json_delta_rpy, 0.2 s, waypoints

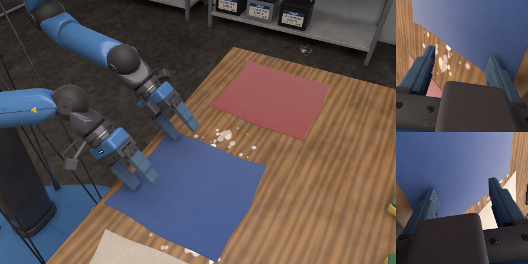R 525 -36 43, 71 -1 -71, 71 -1 71, 71. L 527 147 43, 71 -1 -70, -70 1 -71, 72. Camera 863 -419 667, -33 64 -69, 89 46 0

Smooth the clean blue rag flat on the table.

{"right": {"position": {"x": -23.6, "y": -0.1, "z": -2.3}, "rotation": {"roll": 0.1, "pitch": 0.1, "yaw": 0.7}, "grip": 0.77}, "left": {"position": {"x": -25.3, "y": 1.2, "z": -2.2}, "rotation": {"roll": -0.2, "pitch": 0.5, "yaw": 1.0}, "grip": 0.77}}
